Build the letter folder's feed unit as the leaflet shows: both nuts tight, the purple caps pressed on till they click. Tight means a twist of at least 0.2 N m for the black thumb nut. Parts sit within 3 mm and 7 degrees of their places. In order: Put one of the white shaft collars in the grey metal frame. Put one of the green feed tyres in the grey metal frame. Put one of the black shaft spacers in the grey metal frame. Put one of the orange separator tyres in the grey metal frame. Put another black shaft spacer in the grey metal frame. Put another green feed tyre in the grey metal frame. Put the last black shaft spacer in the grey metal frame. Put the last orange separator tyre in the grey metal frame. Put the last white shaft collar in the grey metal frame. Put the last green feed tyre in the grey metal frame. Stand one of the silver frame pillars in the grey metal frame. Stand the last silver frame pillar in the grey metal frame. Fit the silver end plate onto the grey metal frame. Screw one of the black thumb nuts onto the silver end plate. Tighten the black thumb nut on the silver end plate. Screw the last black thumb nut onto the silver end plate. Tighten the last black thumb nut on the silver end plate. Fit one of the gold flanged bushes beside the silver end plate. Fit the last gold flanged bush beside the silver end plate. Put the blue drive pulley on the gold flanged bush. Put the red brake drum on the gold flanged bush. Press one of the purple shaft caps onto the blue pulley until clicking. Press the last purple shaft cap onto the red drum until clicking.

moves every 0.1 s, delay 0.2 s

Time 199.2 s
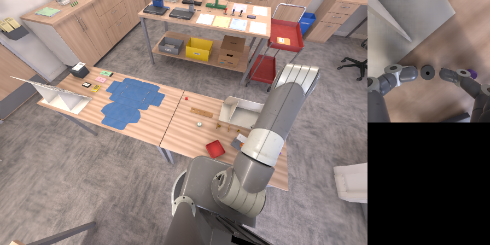C562 R643731344524597506548493412030t500472657i530625657m500525660r470623658e585575326

R500501500m500495500
Rt500502501
Rt500498501m500499500
R500500499t500504498i500497503m500491495r500497503
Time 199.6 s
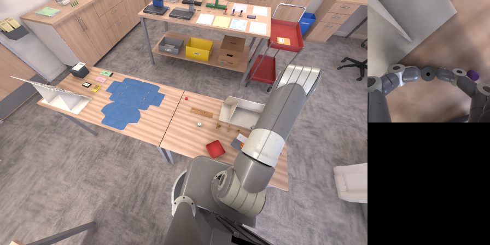C562 R643732344524597506548494412023t500475658i530625657m500521660r470625657e586576326

R500495500t500510494i500493506m500481489r500493506
R500487500t500516491i500493506m500475485r500493506
R499476500t500515492i500492506m500479488r500492506
R497467499t500515494i500492506m500480490r500492506
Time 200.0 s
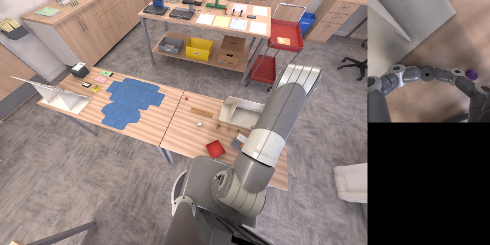C562 R643729344524597506548493412019t500476656i530619662m500517658r470619662e584574326

R488460497500503500500t500511496i500492506m500485494r500492506
R477455494499506500500i500492505m500484493r500492505
R470452492499507500500i500492505r500492505
R466451491499507500500t500509496i500493504m500485493r500492505e445468488
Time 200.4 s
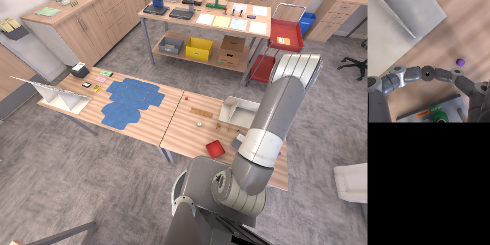C562 R638712342525597505544494411019t500477657i530610669m500518659r470610669e569562324

R460457489499509501500t500508497i500493504m500487494r500492505e449468481
R454466488499511501500t500507497i500494503m500489495e452472478
R448484486499512500500t500506497i500495502m500490495e452483485
R444500485499513500500t500506498i500496502m500491496r500499500e452495495
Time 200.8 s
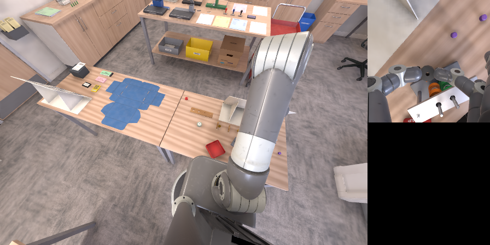C562 R618692337525597502530494405019t500476657i530600674m500518660r470600675e548547316

R447511487498512500500t500505498i500496502e457503501
R456516489499510500500m500491496r500499500e467508504
R475519492499506500500r500497501e485510508
R491518497
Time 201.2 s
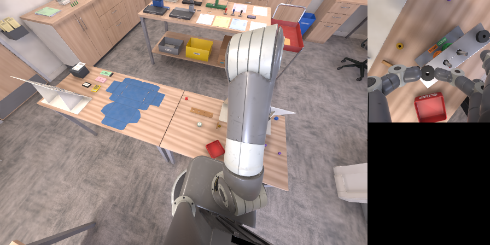C562 R598696332525597497515493401020t500476657i530596676m500519660r470599675e530546314

R499511500i500499500r500497501
R500503500500500501500m500492497
Rt500504498i500499500m500493497
Rt500502499m500496499
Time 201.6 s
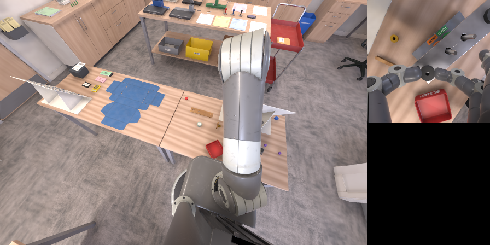C562 R596701331525597496513493401020t500476657i530594676m500519660r470595676e531549317

Ri500503498m500497499r500503499
R500502500i500506497r500505498
R499504500i500506497m500496498r500506497
R500505500i500505498
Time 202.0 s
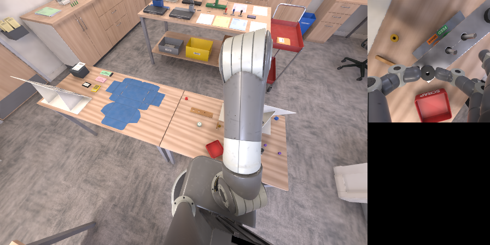C562 R596701331524597496513493401021t500476657i530597675m500520661r470597675e531549317

R500505500i500502499m500495497r500502499
R500504499t500504499i500499500m500494497r500499500
R500504499i500498501r500498501
Ri500497502m500493498r500497502
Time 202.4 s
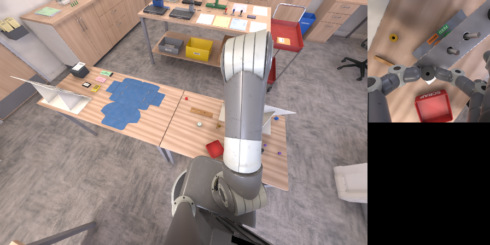C562 R596703331524597496513493401021t500476657i530600673m500519660r470601673e533550318

Rt500505499i500497502m500492497r500497502
Rt500506498i500497502m500490496r500497501
Rt500507498i500497501m500489495r500497501
R500500500t500507497m500487494
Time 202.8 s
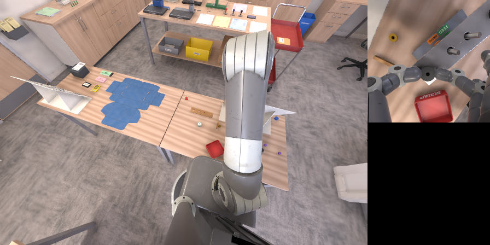C562 R596703331524597496513493401020t500476657i530597675m500519660r470597675e533550318

hold
hold
hold
Rt500506498m500489495
Rt500502499m500495498
